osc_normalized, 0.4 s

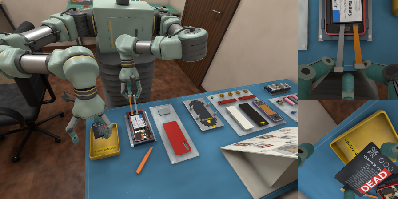R 524 -173 914, 22 -4 -97, -41 90 -13, 95, tips 0 -61 146, 52 28 146, -40 25 147. L 334 -11 869, 42 3 -91, 50 -84 21, 16, tips 0 16 147, 14 -8 147, -14 -8 146. Base. Camera 806 -85 1345, -66 24 -71, 25 96 9

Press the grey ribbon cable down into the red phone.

[-0.002, -0.001, 0.001, 0.000, 0.000, 0.000, -0.13, 0.000, 0.000, 0.000, 0.000, 0.000, 0.000, 0.000, 0.000, 0.000, 0.361, 0.012, 0.104, 0.000, 0.000, 0.000, 0.77, 0.000, 0.000, 0.000, 0.000, 0.000, 0.000, 0.000, 0.000, 0.000, 0.000, 0.000, 0.000]
